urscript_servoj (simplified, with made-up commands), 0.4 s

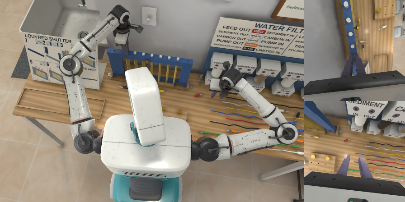R joints 112 78 -90 127 -81 99 -125, 363 -331 985, 16 -1 -99, -10 -100 0, 34. L joints 115 20 -100 61 111 -100 -54, 556 146 1056, 1 0 -100, -100 10 -1, 12. Torso joints 303. Base. Camera -210 -33 2106, 42 2 -91, 6 -100 0
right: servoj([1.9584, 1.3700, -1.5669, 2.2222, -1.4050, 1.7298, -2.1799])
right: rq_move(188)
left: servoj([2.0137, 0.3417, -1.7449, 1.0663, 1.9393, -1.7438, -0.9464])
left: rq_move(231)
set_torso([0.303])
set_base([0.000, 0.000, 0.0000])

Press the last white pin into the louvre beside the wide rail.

right: servoj([1.9574, 1.3653, -1.5677, 2.2162, -1.4050, 1.7302, -2.1811])
left: servoj([1.9900, 0.3471, -1.7486, 1.0826, 1.9309, -1.7252, -0.9404])
left: rq_move(255)
set_torso([0.302])
set_base([0.000, 0.000, -0.0005])
